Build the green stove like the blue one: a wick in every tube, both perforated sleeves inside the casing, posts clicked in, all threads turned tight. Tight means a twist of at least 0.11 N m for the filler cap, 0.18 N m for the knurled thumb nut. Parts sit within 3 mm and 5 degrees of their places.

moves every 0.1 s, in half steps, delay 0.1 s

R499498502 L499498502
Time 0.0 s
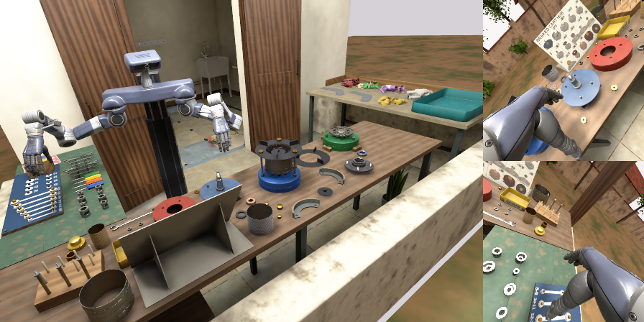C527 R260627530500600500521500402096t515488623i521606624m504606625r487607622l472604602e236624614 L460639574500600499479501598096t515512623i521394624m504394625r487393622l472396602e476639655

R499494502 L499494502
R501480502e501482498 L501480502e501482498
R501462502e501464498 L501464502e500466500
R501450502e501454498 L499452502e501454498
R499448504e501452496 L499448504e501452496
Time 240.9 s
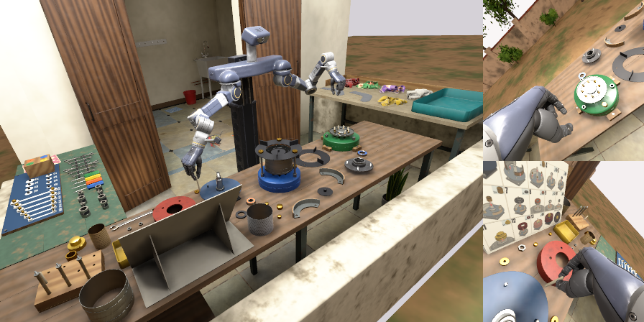C527 R434651518500600500435500424000t515538625i516555626m506544567r490541560l479540554e429614613 L644618694500600500452500588010t515471625i515436625m507457574r490460566l479461560e618622769

hold
hold
hold
hold
R512472509500492500500
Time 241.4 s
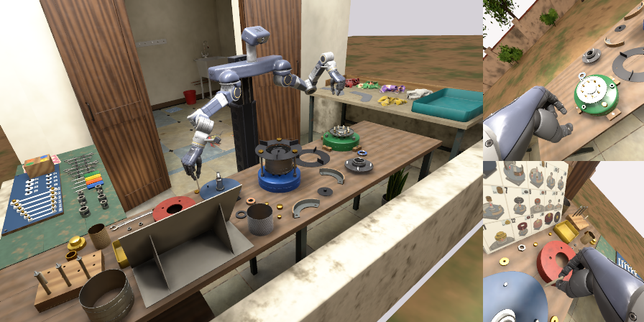C527 R434651518500600500435500424000t515538625i516555626m506544567r490541560l479540554e429614613 L645618695500600500452500588010t515471625i515436625m507457574r490460566l479461560e618622769

R526442519500482500500
R536418528498476499500
R541408532498472499500e482468506
R543402532500470500500e485460502
R545402533501468498500e490460499
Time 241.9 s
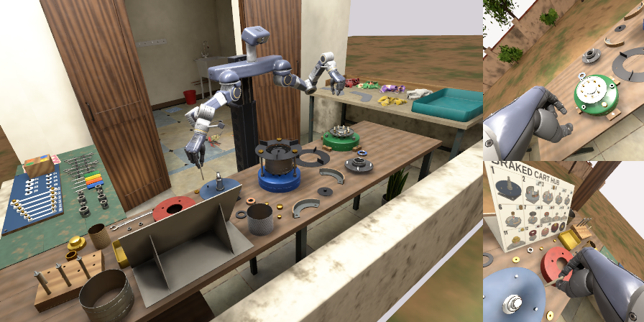C527 R443632524500600499451499413000t515538625i516555626m506544567r490541560l479540554e425608615 L645618695500600500452500588010t515471625i515436625m507457574r490460566l479461560e618622769

R551408534501468498500e495462497
R558416538501468498500e497464497
R570430548501466498500
R579448554498466499500
R585470560498466499500
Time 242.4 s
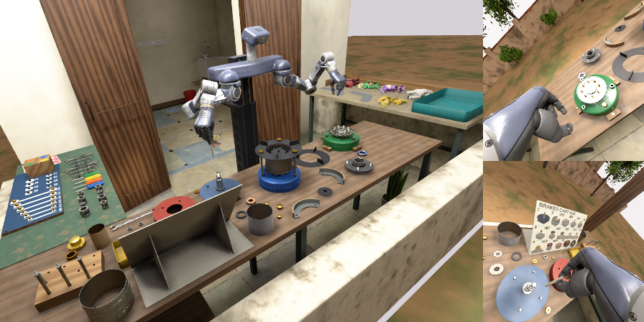C527 R459611535501600499480499402000t515538625i516555626m506544567r490541560l479540554e424600615 L645618695500600500452500588010t515471625i515436625m507457574r490460566l479461560e618622769

R589486561501468498500e505502495
R591496562501470498500e511502490
R591498562501470498500e516506486
R591500562501470498500e521510483
R591498562501470498500e524504481
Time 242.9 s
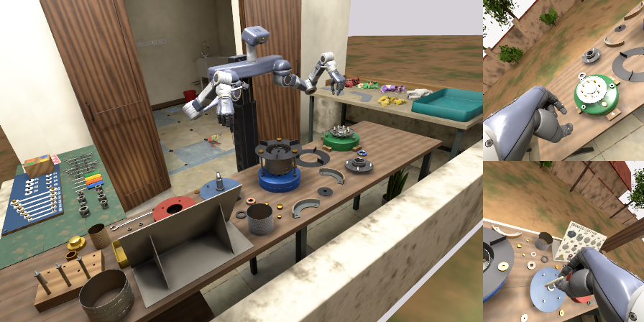C527 R484608551502600498510498400000t515538625i516555626m506544567r490541560l479540554e427602612 L645618695500600500452500588010t515471625i515436625m507457574r490460566l479461560e618622769

R593500562501468498500e524500480
R591500564500470500500
R591498562500470500500
R591498562501470498500
R591500562501470498500e547494471
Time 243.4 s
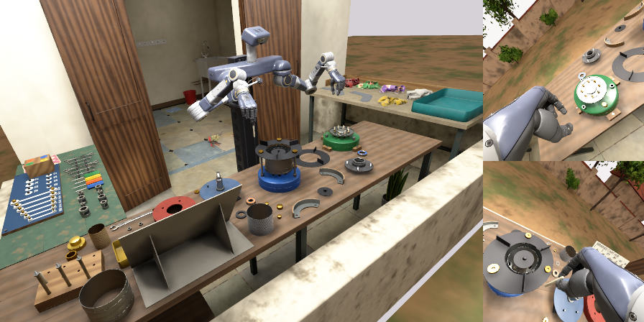C527 R509608567502600498538498407000t515538625i516555626m506544567r490541560l479540554e436602605 L645618695500600500452500588010t515471625i515436625m507457574r490460566l479461560e618622769

R589500561501468498500e551492472
R589498561499470498500e553490473
R591500564499470498500e561490473
R591498562500470500500e567488472
R591498562500470500500e571488475
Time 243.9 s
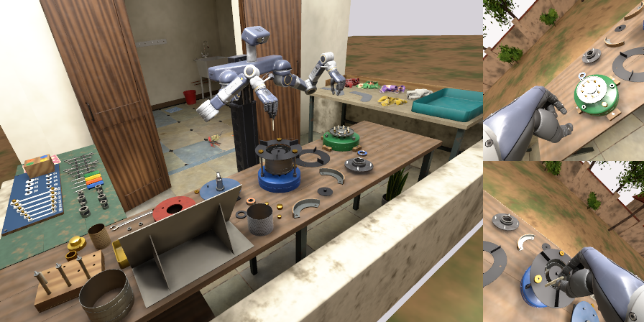C527 R535608584503600499562497422000t515538625i516555626m506544567r490541560l479540554e452599598 L645618695500600500452500588010t515471625i515436625m507457574r490460566l479461560e618622769

R589498561501470498500e574490480
R589500561499470498500e574490485
R589500561499468498500e575490489
R589500561501468498500e583492493
R589504561501470498500e580494496
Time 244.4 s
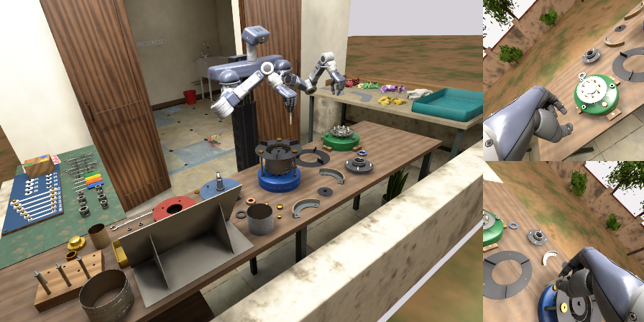C527 R560608601504600499582496443000t515538625i516555626m506544567r490541560l479540554e473595594 L645618695500600500452500588010t515471625i515436625m507457574r490460566l479461560e618622769

R589510561499470498500
R587516561499470498500
R585526560499470498500
R584532558501470498500e569514514
R583536555501470498500e566510518
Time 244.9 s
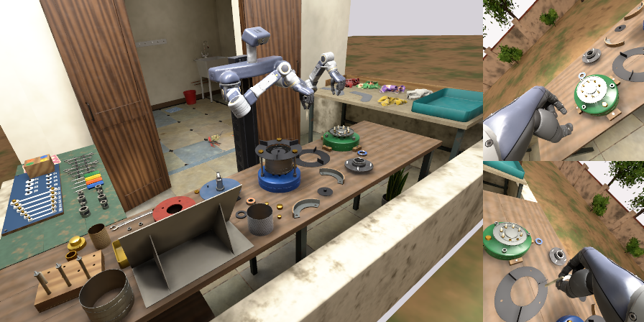C527 R585613617505600500595496469000t515538625i516555626m506544567r490541560l479540554e494597596 L645618695500600500452500588010t515471625i515436625m507457574r490460566l479461560e618622769

R583540555499470498500
R582542557499470498500
R583540555499470498500
R581542555499470498500e565516536
R581542555499470498500t502508498r499501499
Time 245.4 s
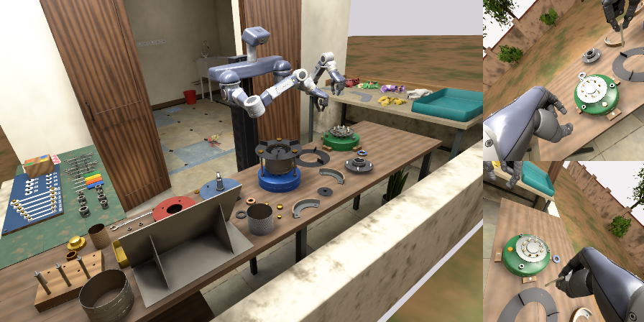C527 R608624633505600501600495497000t515538625i516555626m506544567r490541560l479540554e513601604 L645618695500600500452500588010t515471625i515436625m507457574r490460566l479461560e618622769

R581540555501470498500
R581542555501470498500
R579540552499472498500
R567532545499476498500
R549522534501482496500e540498546
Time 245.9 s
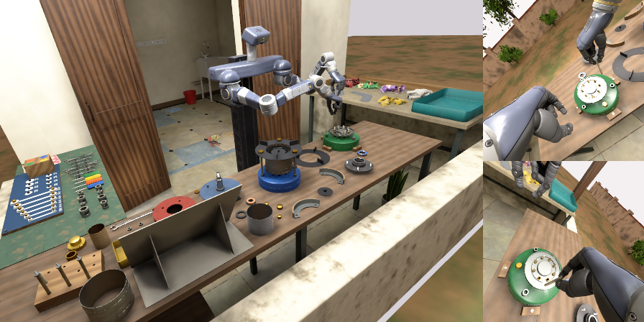C527 R631635648505600502597495525000t516538625i516555626m506544567r490542559l479540554e532604620 L645618695500600500452500588010t515471625i515436625m507457574r490460566l479461560e618622769

R524512517501490496500e522494525
R505502503e511500511
Rt500506498i501493498
R496498499500500500500i501494498r500500501
Rm500500501l500500501
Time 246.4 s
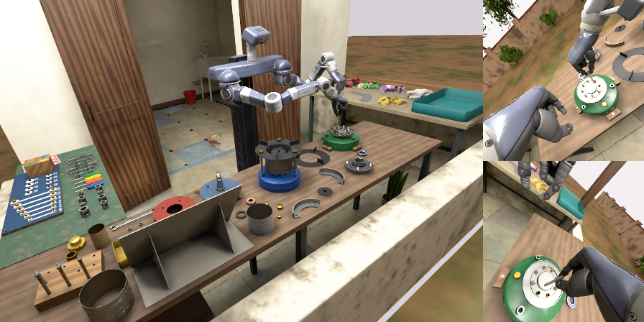C527 R636638651506600502595494531000t516538625i516555626m506544567r490542559l479540554e535604624 L645618695500600500452500588010t515471625i515436625m507457574r490460566l479461560e618622769

hold
Rt499506498
hold
R494498498
R492498498
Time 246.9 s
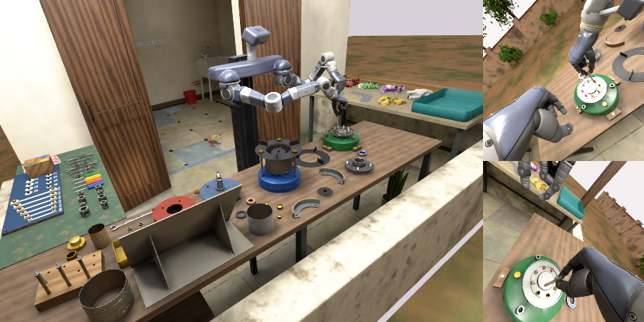C527 R636638651505600502595494531000t516538625i516555626m506544567r490542560l478540554e534604624 L645618695500600500452500588010t515471625i515436625m507457574r490460566l479461560e618622769

hold
hold
hold
R490514497
R483530493
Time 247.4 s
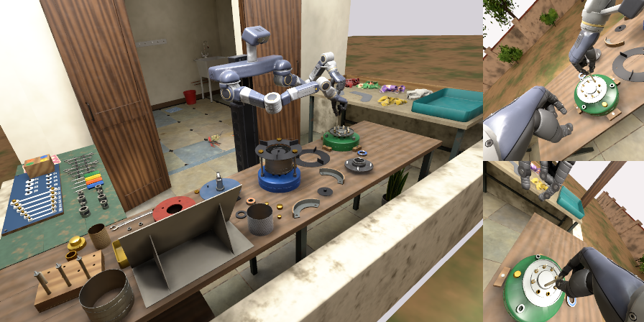C527 R635639650505600502595494531000t516538625i516555626m506544567r490542560l478540554e534605623 L645618695500600500452500588010t515471625i515436625m507457574r490460566l479461560e618622769

R483534493
R488530497
R494526500
R496522501
R496514501
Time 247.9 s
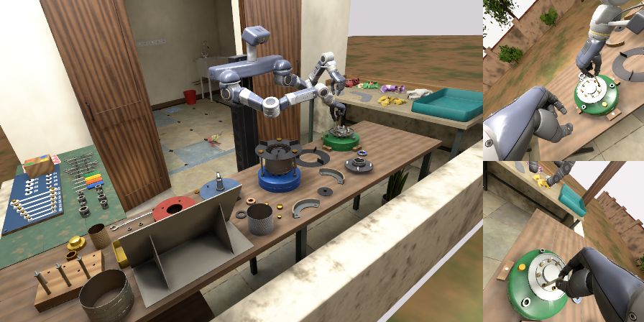C527 R633647649505600502595494531000t516538625i516555626m506544567r490542560l478540554e531610621 L645618695500600500452500588010t515471625i515436625m507457574r490460566l479461560e618622769

hold
hold
R498498499
hold
hold
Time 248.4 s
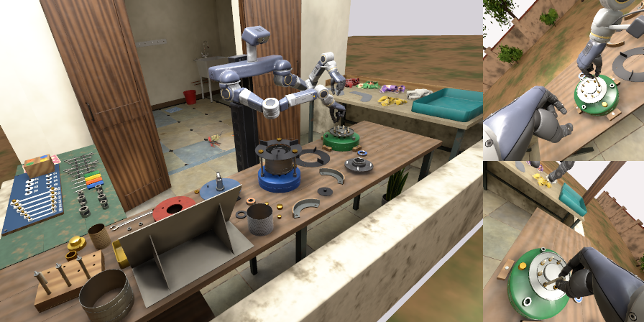C527 R633648649505600502595494531000t516538625i516555626m506544567r490542560l478540554e531611621 L645618695500600500452500588010t515471625i515436625m507457574r490460566l479461560e618622769

hold
hold
R498516501
R499536504
R499548504e498518506
R498550501
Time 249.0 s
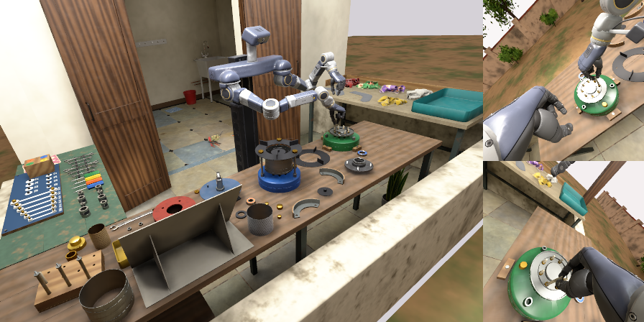C527 R633653650505600502595494531000t516538625i516555626m506544567r490542560l478540554e531614622 L645618695500600500452500588010t515471625i515436625m507457574r490460566l479461560e618622769

R498546499
R496540501
R496524501
hold
hold
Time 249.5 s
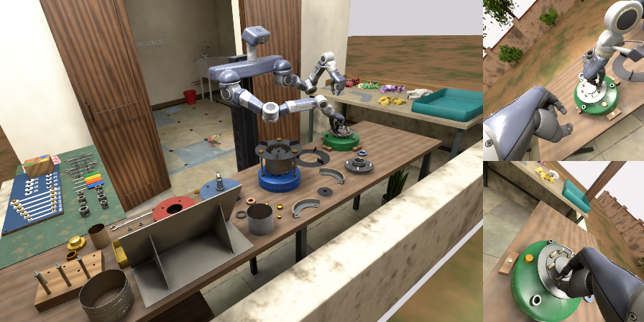C527 R633664650505600502595494531000t516538625i516555626m506544567r490542560l478540554e530618623 L645618695500600500452500588010t515471625i515436625m507457574r490460566l479461560e618622769

hold
hold
Rt500504499i501495499
Rt500501500i500498500
Rt500499500i500501500
Rt500498500i500502500
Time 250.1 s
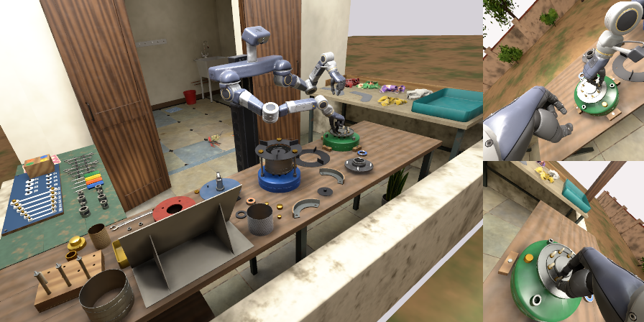C527 R633663650505600502595494531000t516537625i516556626m506544567r490542560l478540554e530618623 L645618695500600500452500588010t515471625i515436625m507457574r490460566l479461560e618622769

Rt500497499i500503499
Rt500496500i499504500
Rt500493500i499508500m500500502r500500502l500500502
Ri499506500m500499504r500498503l501498503
Ri499506500r500499504
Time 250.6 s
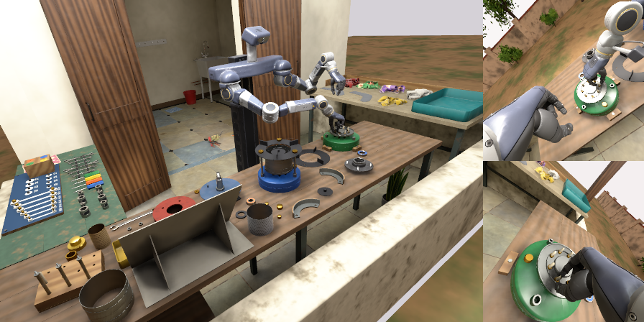C527 R633663649505600502595494531007t516530625i516561625m507544570r490541562l478540556e530618623 L645618695500600500452500588010t515471625i515436625m507457574r490460566l479461560e618622769

Ri499506500m500499503r500499503l501499502
Rm500500502r500500502l500500502
Ri499505500m500500502r500500502
Rt499500500i499505501
hold
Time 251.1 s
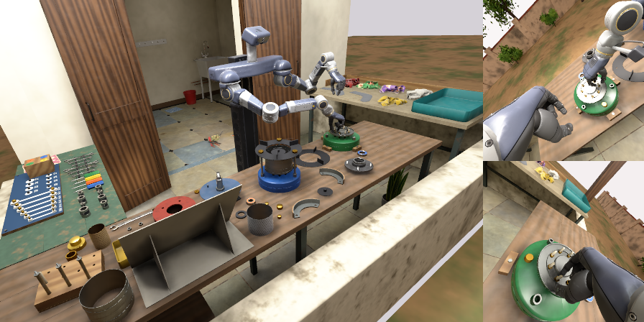C527 R633663649506600502595494531011t515529625i515566625m507543574r490540566l478539559e530618623 L645618695500600500452500588010t515471625i515436625m507457574r490460566l479461560e618622769

hold
hold
R498484501i500501500
R498464501i500500501
R498440499i500498500
R496426501i500497500
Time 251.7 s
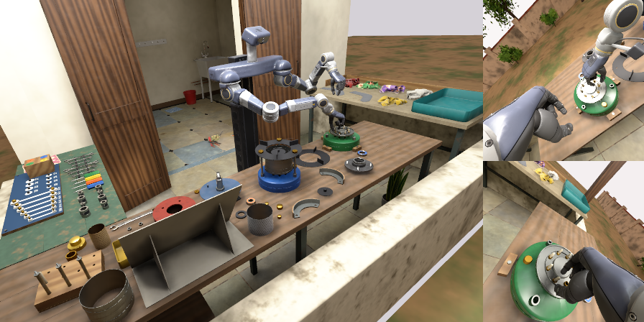C527 R633658650505600502595494531011t515529625i515567626m507543574r490540566l478539559e531615622 L645618695500600500452500588010t515471625i515436625m507457574r490460566l479461560e618622769

R496412501e512454495
R498404501e511446497
R498402501e514446502
R498408501e511452505
R496426501e509458505
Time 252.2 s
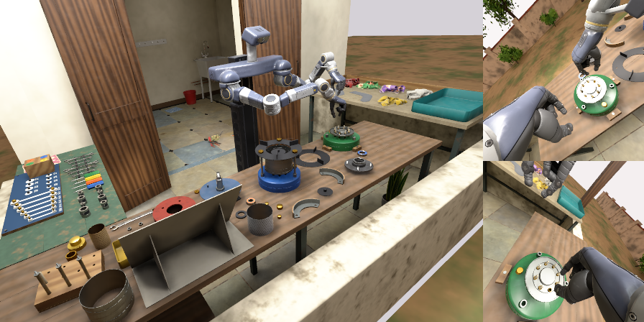C527 R634634650506600502595494531010t515529625i515565626m507543574r490540566l478539559e533602621 L645618695500600500452500588010t515471625i515436625m507457574r490460566l479461560e618622769

R496444501
R496468501
R498488499
R498498499
hold
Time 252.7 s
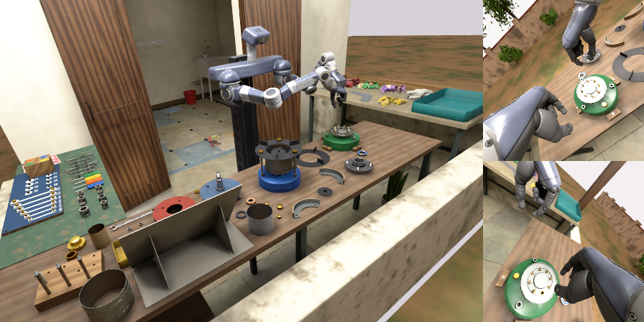C527 R634624649505600502595494531010t515529625i515565626m507543574r490540566l478539559e534597622 L645618695500600500452500588010t515471625i515436625m507457574r490460566l479461560e618622769

hold
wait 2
B501496500
B502490500
B503482500
B505475500
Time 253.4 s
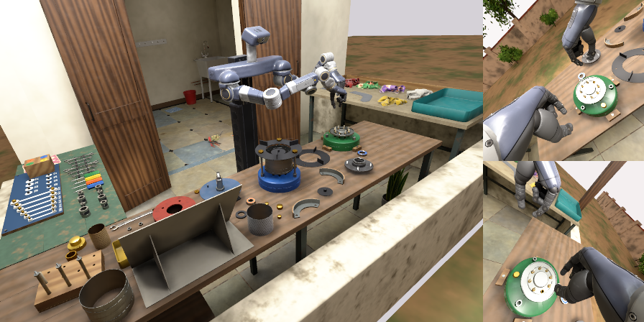C527 R631624647505600502595494531010t515529625i515565626m507543574r490540566l478539559e531597619 L643619693499600500452500588010t515471625i515436625m507457574r490460566l479461560e615622766

B506468500
B507461500
B508455500
B510450500
B510446500
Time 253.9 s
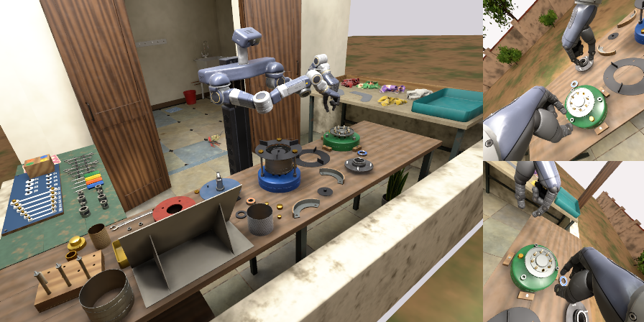C527 R615624631505600502595494531010t515529625i515565626m507543574r490540566l478539559e515597603 L626618677500600500452500588010t515471625i515436625m507457574r490460566l479461560e600622751

B511441500
B512437499
B512434499
B512432500
B513430500
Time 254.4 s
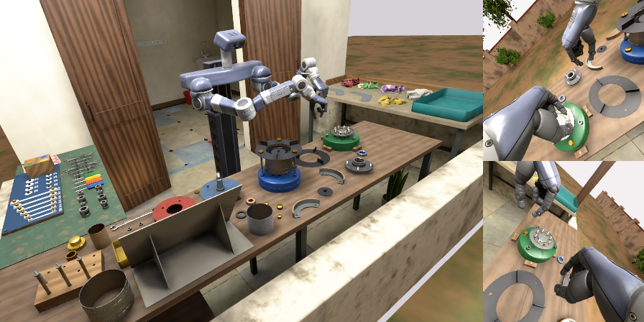C527 R589624606505600502595494531010t515529625i515565626m507543574r490540566l478539559e490597579 L601618652500600500452500588010t515471625i515436625m507457574r490460566l479461560e574622726

B514430500
B513430500
B513430500
B513432500
B512435500
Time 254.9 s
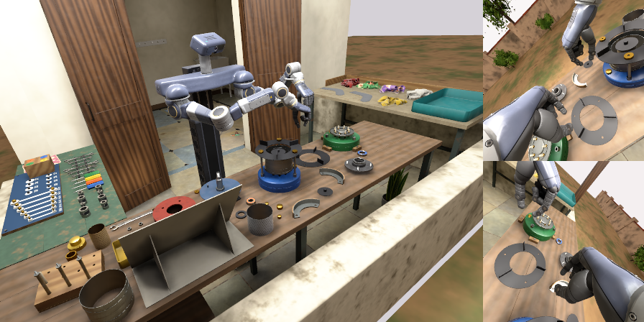C527 R562624579505600502595494531010t515529625i515565626m507543574r490540566l478539559e462597552 L573618624500600500452500588010t515471625i515436625m507457574r490460566l479461560e547622699

B511438499
B511441499
B511446500
B510451500
B508456500
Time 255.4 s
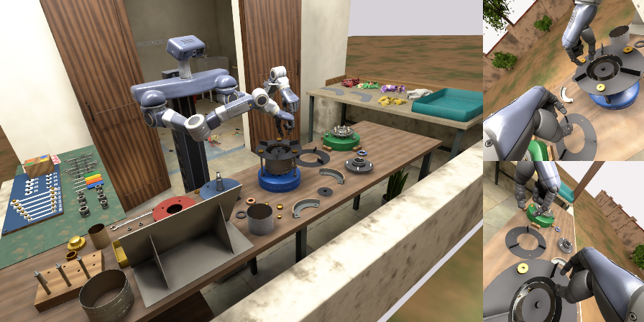C527 R539624556506600502595494531010t515529625i515565626m507543574r490540566l478539559e440597530 L551618602500600500452500588010t515471625i515436625m507457574r490460566l479461560e524622677

B507462500
B506469500
B504476500
B503483500
B502491500
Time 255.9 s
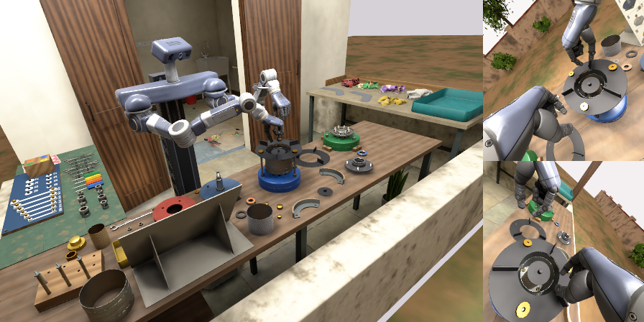C527 R527624545506600502595494531010t515529625i515565626m507543574r490540566l478539559e428597518 L539618591500600500452500588010t515471625i515436625m507457574r490460566l479461560e512622665

hold
hold
hold
hold
hold
